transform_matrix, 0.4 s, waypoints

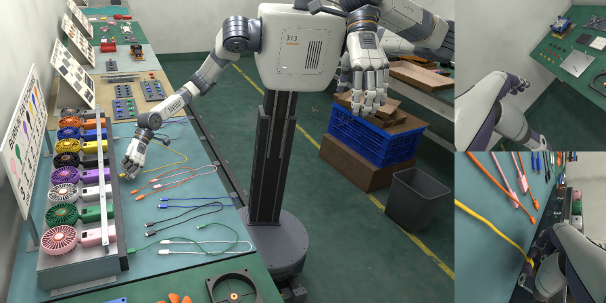R 257 -618 19, 20 -64 -74, 95 31 0, 4, tips 20 32 107, 18 58 108, 6 45 63, -10 43 55, -22 42 50. L 607 -12 498, 0 0 -100, -100 0 0, 96, tips 15 12 123, 21 -106 124, 4 -106 125, -13 -107 122, -28 -104 102. Base. Camera 1285 -321 791, -84 6 -54, 4 100 5
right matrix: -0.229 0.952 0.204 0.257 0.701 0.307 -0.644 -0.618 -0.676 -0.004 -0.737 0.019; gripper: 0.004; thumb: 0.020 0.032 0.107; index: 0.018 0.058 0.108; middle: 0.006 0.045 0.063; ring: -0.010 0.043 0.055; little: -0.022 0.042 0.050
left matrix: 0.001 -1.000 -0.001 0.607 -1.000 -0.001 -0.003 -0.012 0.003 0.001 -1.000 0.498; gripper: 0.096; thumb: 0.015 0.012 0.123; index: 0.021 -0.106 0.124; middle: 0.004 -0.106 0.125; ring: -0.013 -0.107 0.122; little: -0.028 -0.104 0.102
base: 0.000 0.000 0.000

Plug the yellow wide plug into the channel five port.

right matrix: -0.242 0.953 0.185 0.258 0.691 0.303 -0.656 -0.628 -0.681 -0.030 -0.732 0.018; gripper: 0.000; thumb: 0.019 0.051 0.094; index: 0.023 0.038 0.094; middle: 0.006 0.044 0.063; little: -0.021 0.042 0.050
left matrix: 0.001 -1.000 -0.001 0.607 -1.000 -0.001 0.000 -0.015 0.000 0.001 -1.000 0.497
